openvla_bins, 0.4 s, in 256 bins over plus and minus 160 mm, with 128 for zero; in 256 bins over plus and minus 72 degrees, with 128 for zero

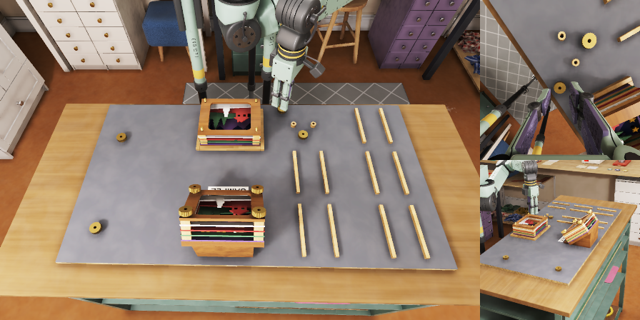R 121 -172 787, 2 53 85, -53 72 -44, 33. Base. Camera 1508, -2 -53 -85

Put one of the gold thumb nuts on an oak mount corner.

128 129 130 128 128 128 71 128 128 128
